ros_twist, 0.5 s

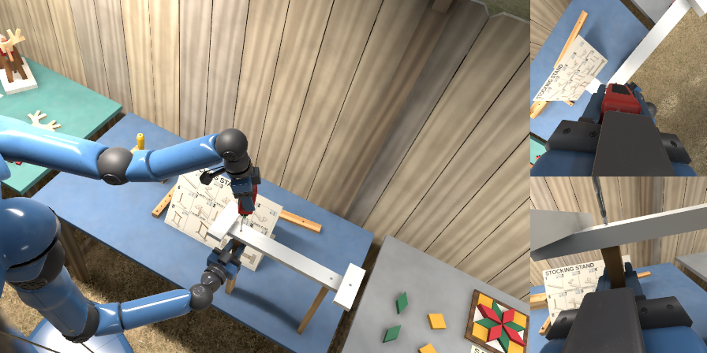R 605 -254 344, 92 38 0, 38 -92 0, 23. L 597 -262 588, 24 -17 -96, -58 -81 0, 46. Base. Camera 91 -745 1544, 48 42 -77, 78 -61 15

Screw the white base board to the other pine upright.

right_twist: {linear: {x: 0.000, y: 0.000, z: 0.000}, angular: {x: 0.00, y: 0.00, z: 0.00}}
right_gripper: {position: 0.000}
left_twist: {linear: {x: -0.002, y: 0.000, z: -0.009}, angular: {x: 0.00, y: 0.00, z: 0.00}}
left_gripper: {position: 0.036}
cmd_vel: {linear: {x: 0.000, y: 0.000}, angular: {z: 0.000}}
